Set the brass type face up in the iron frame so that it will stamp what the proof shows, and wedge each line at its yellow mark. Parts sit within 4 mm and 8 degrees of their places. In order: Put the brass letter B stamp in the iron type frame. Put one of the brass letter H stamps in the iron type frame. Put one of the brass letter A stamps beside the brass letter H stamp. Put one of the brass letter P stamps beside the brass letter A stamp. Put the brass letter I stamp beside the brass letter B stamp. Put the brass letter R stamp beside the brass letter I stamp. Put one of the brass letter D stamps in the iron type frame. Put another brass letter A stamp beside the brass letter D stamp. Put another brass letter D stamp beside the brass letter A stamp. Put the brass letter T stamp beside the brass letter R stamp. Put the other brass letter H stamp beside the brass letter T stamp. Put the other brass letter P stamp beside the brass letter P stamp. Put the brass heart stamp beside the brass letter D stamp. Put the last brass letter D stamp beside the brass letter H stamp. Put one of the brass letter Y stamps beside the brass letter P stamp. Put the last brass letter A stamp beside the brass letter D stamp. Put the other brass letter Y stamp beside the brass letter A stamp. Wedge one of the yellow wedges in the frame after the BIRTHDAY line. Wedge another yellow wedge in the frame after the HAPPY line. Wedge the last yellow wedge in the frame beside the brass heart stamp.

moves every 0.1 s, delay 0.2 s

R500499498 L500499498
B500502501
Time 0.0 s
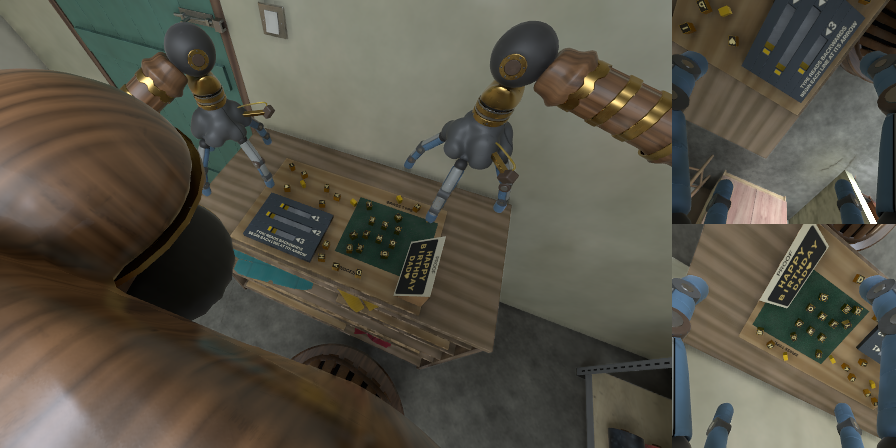C558 R567626356500600500418500558195t500390679i609500679m500609679r391500679e640569283 L435637382500600500582500442195t500610679i610500679m500390679r390500679e363608319 E535558

B500507504
B499514507
B499521511
B498527515
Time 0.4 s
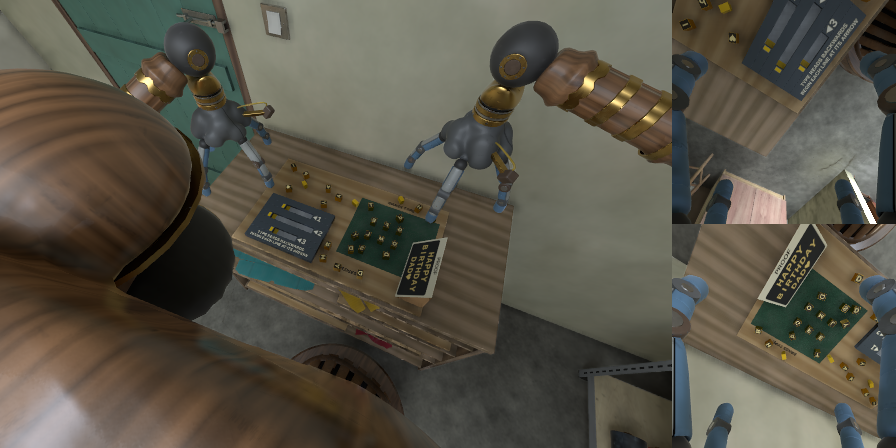C558 R566626356500600500418500558195t500390679i609500679m500609679r391500679e640569283 L435637382500600500582500442195t500610679i610500679m500390679r390500679e363608320 E535558

L498500500 B498533518
B497538520
B497543523
B497547526
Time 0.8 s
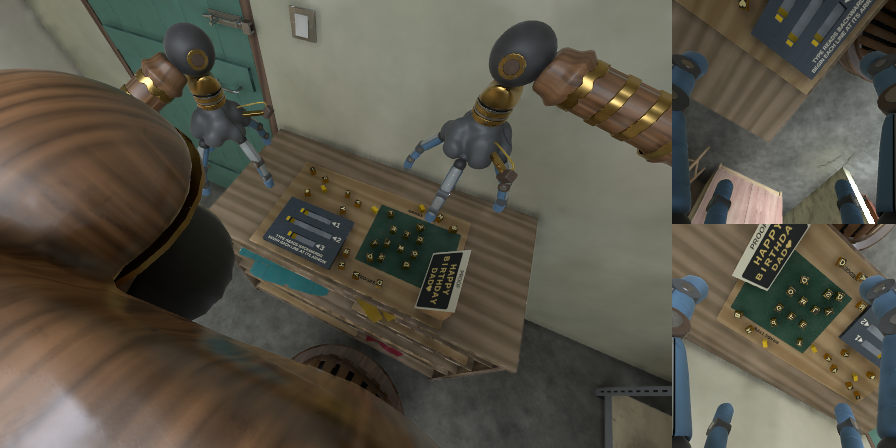C558 R566626356500600500418500558195t500390679i609500679m500609679r391500679e640569284 L435637382500600500582500442195t500610679i610500679m500390679r390500679e362608319 E535558

B496551528
B496553529
B496555530
B496556530
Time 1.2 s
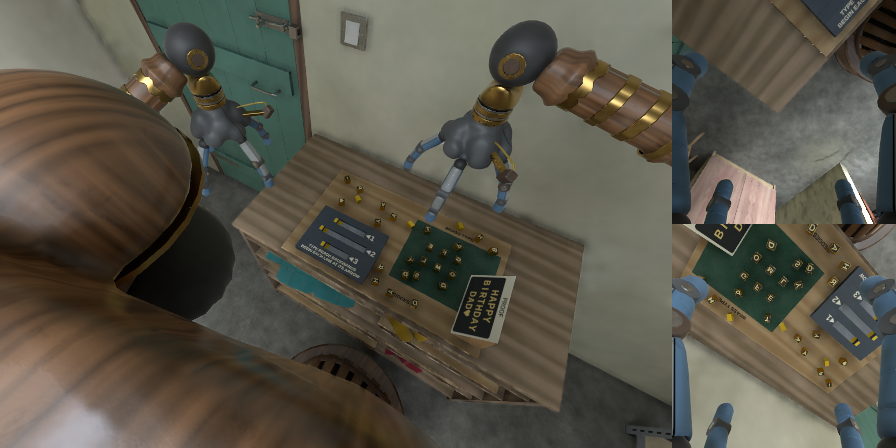C558 R566626356500600500418500558195t500390679i609500679m500609679r391500679e643569280 L435637382500600500582500442195t500610679i610500679m500390679r390500679e366608319 E535558

B495556530
B495556530
B496554530
B496552529
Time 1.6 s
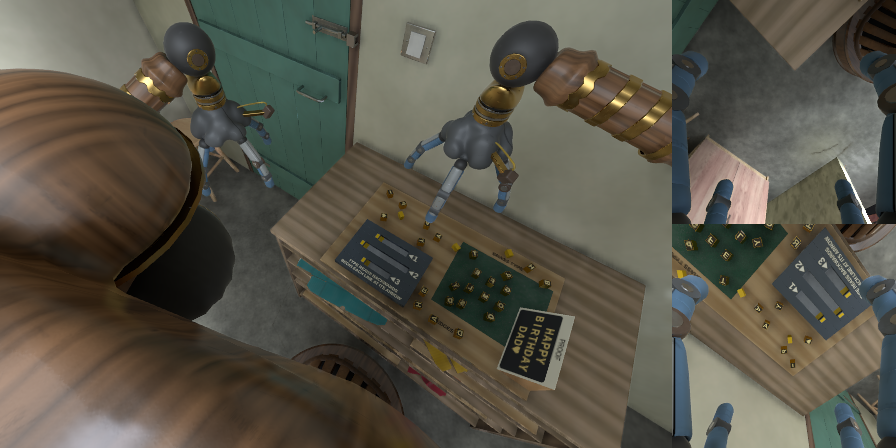C558 R567626356500600499418500558195t500390679i609500679m500609679r391500679e644569279 L435637382500600500582500442195t500610679i610500679m500390679r390500679e367608319 E535558

B497549527
B497545524
B497540522
B497535519
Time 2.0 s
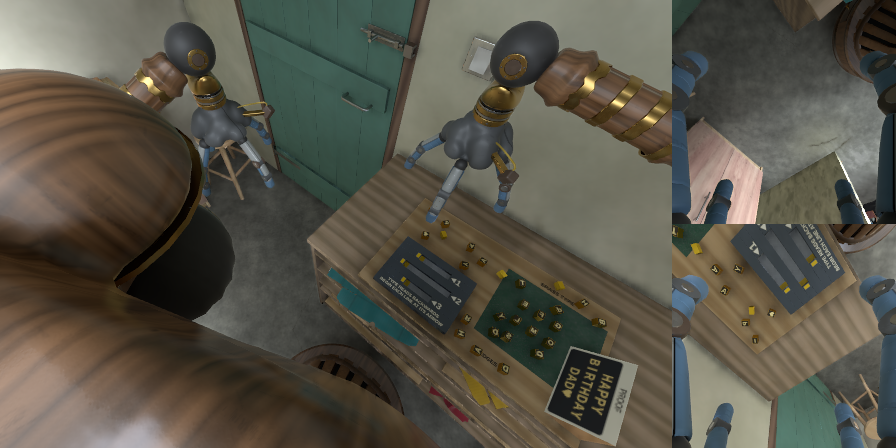C558 R567626355500600499418500558195t500390679i609500679m500609679r391500679e644569280 L436637382500600500582500442195t500610679i610500679m500390679r390500679e367608319 E535558

B498529516
B499523513
B499517510
B500510506
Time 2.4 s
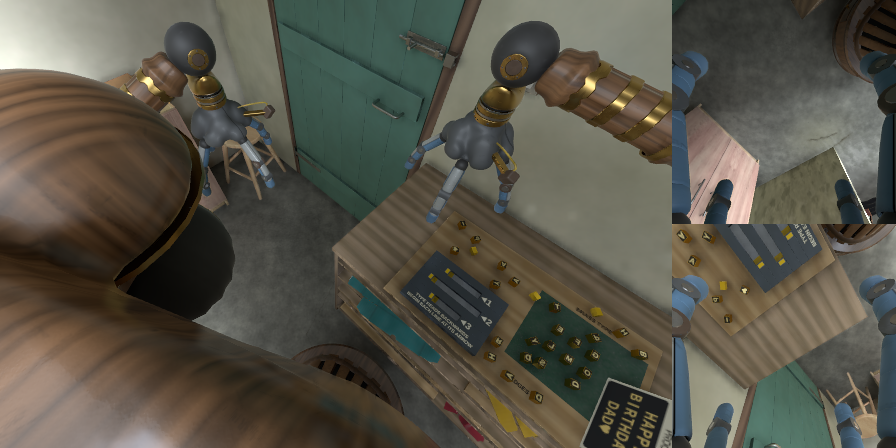C558 R567626355500600499418500558195t500390679i609500679m500609679r391500679e643569281 L436637382500600500582500442195t500610679i610500679m500390679r390500679e366608319 E536558

hold
hold
hold
hold
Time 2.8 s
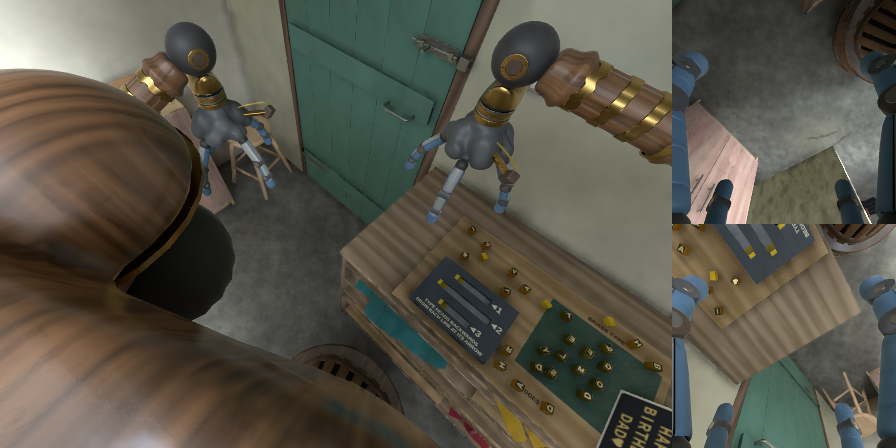C558 R567626355500600499418500558195t500390679i609500679m500609679r391500679e641569282 L436637382500600500582500442195t500610679i610500679m500390679r390500679e364608319 E536558

hold
hold
hold
hold
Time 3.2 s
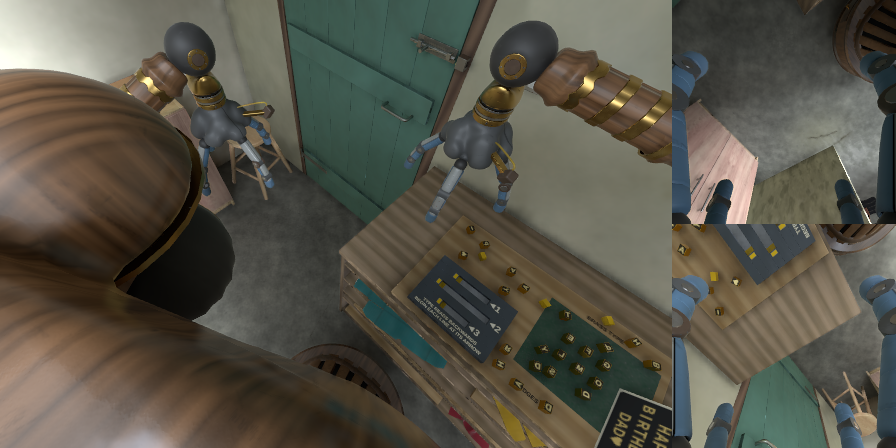C558 R567626356500600500418500558195t500390679i609500679m500609679r391500679e640569283 L435637382500600500582500442195t500610679i610500679m500390679r390500679e363608319 E535558

hold
E497500
E480499
E451497
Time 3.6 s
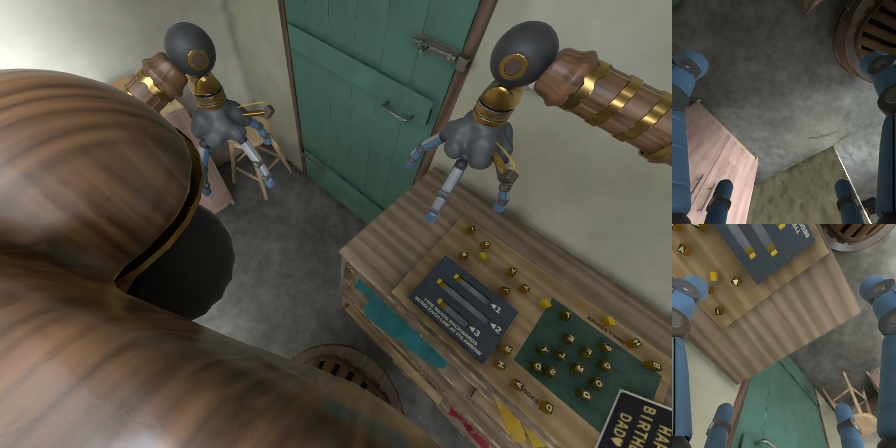C558 R567626356500600500418500558195t500390679i609500679m500609679r391500679e640569283 L435637382500600500582500442195t500610679i610500679m500390679r390500679e363608319 E535558

E417494
E389492
E372491
E371492
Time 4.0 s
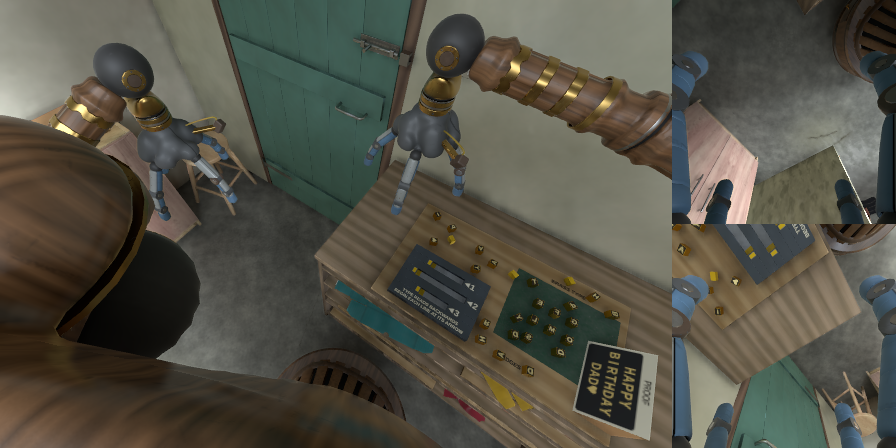C557 R537626368500600500407500537195t500390679i609500679m500609679r391500679e625569314 L403637363500600500593500463195t500610679i610500679m500390679r390500679e347608285 E522557

E385493
E413494
E448497
hold
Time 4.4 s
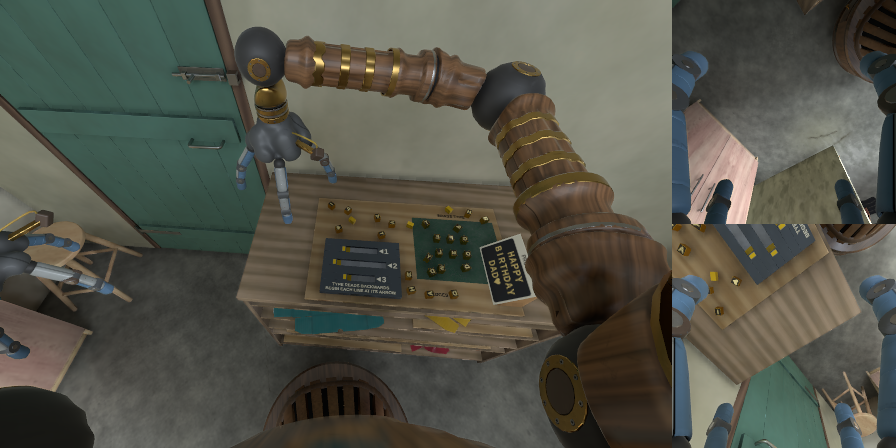C555 R463626367500600500401500485195t500390679i609500679m500609679r391500679e567569367 L351638294500600500599500516195t500610679i610500679m500390679r390500679e343609199 E491555

hold
hold
hold
hold
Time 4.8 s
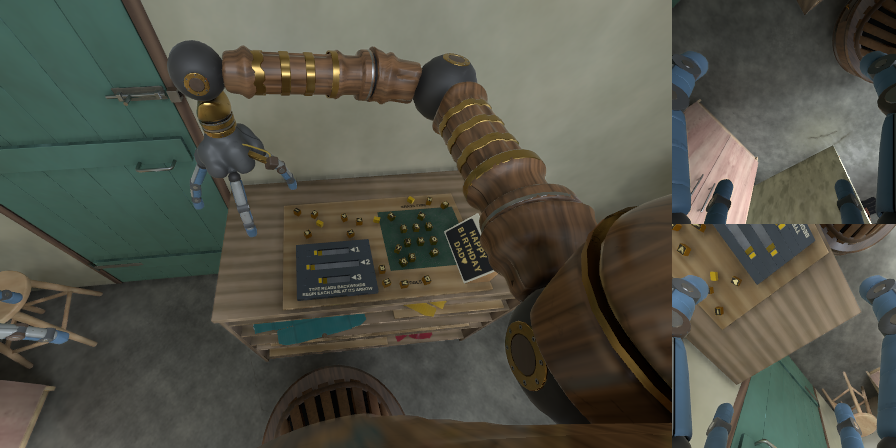C555 R447627361500600500404500472195t500390679i609500679m500609679r391500679e549570374 L345638275500600500596500528195t500610679i610500679m500390679r390500679e349609179 E484555

hold
Ri501500500r499500500
Ri507500497r493500497
Ri517500492r483500492
Ri526500486r474500486
Ri530500482r470500482
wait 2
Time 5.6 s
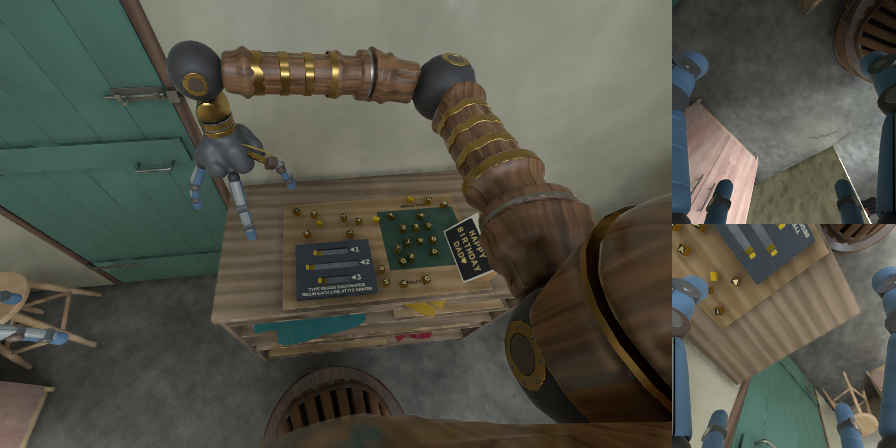C555 R447627361500600500404500472195t500390679i620500675m500609679r380500675e549570374 L345638275500600500596500528195t500610679i610500679m500390679r390500679e349609179 E484555

Ri504500496r496500496
Ri502500498r498500498
R503499499500501500500t500503500m500497500
R508499498500505500500t500509500m500491500
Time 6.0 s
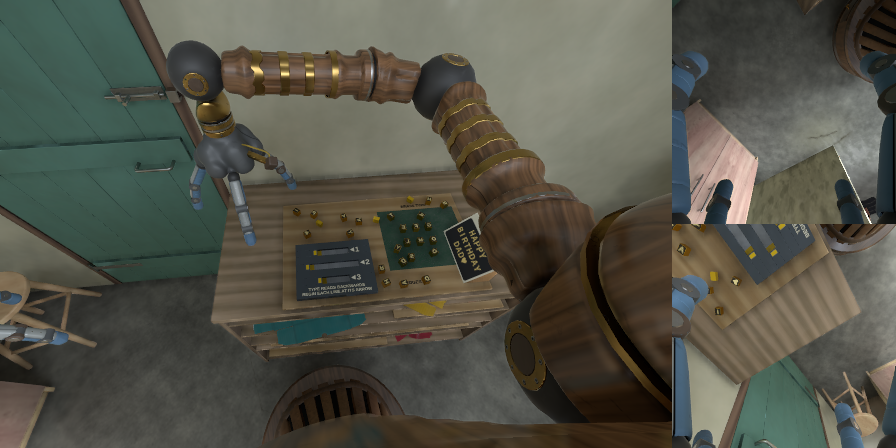C555 R447627361500600500404500472195t500390679i645500658m500609679r355500658e549570374 L345638275500600500596500528195t500610679i610500679m500390679r390500679e349609179 E484555

R515499498500510500500t500512500m500488500
R525499497500514500500t500511500m500489500
R534499496500516500500t500508500m500489500
R540500495500516500500t500505500m500489500e537501499
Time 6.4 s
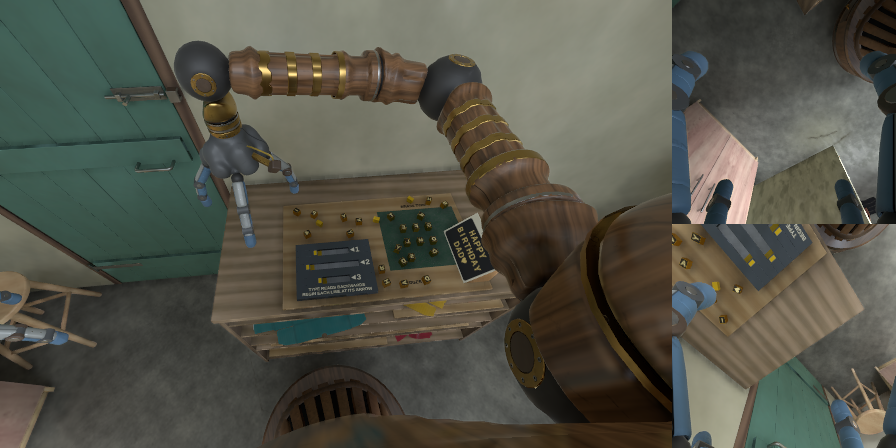C555 R451626361500600500402500483179t500401679i646500657m500599679r354500657e552570374 L345638275500600500596500528195t500610679i610500679m500390679r390500679e349609179 E484555

R543500494500516500500t500505500m500489500
R544499494499516500500t500506500m500489500
R543500495499516500500t500507500m500489500
R543505495499516499500t500508500m500489500
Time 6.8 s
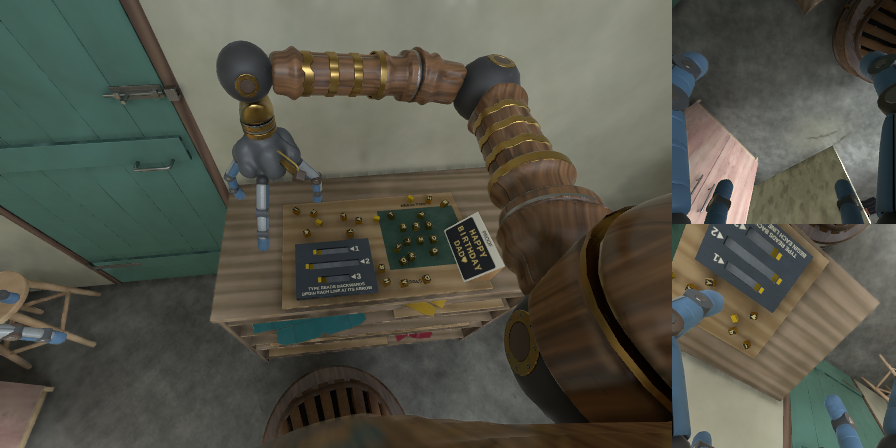C555 R468625359500600501400500508158t500409679i646500657m500586679r354500657e568570373 L345637274500600500596500528195t500610679i610500679m500390679r390500679e348608179 E484555

R543509494500515499500t500508500m500489500e539508489
R543515494500515499500t500508500m500489500e541509487
R543521495499516500500t500508500m500488500e541512484
R543526495499516499500t500508500m500488500
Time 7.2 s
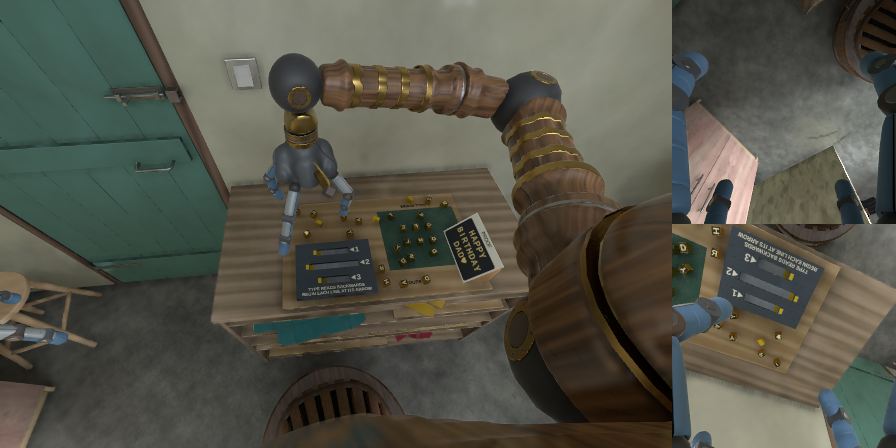C555 R487630357500600501405499532136t500418679i646500657m500573679r354500657e587575369 L344638275500600500596500528195t500610679i610500679m500390679r390500679e349610179 E484555

R543527495500516499500t500508500m500488500
R543530494500516500500t500508500m500488500
R543530494500516500500t500511500m500487500
R543529495500516499500t500512500m500487500
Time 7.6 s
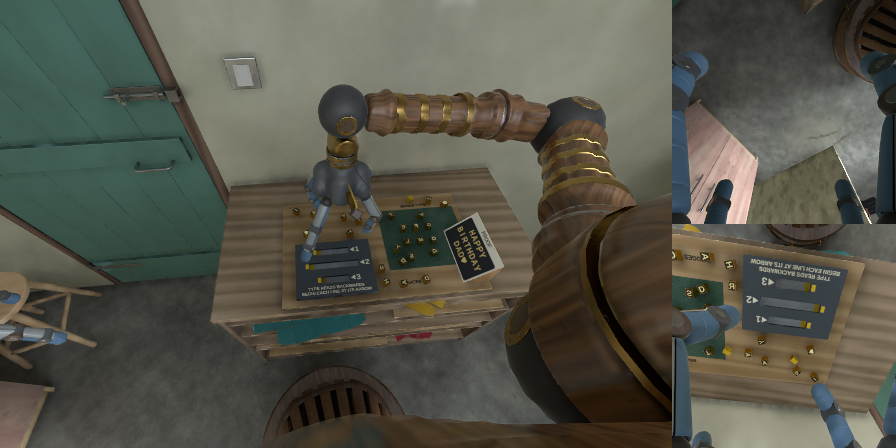C555 R505641355500600500416500555112t500428679i646500657m500560679r354500657e606581361 L344638275500600500596500528195t500610679i610500679m500390679r390500679e348609179 E484555

R543527495500516499500t500512500m500487500e540515466
R540524495500516500500t500513500m500487500e536512465
R534520495500515500500t500513500m500487500
R525514497500514499500t500513500m500487500
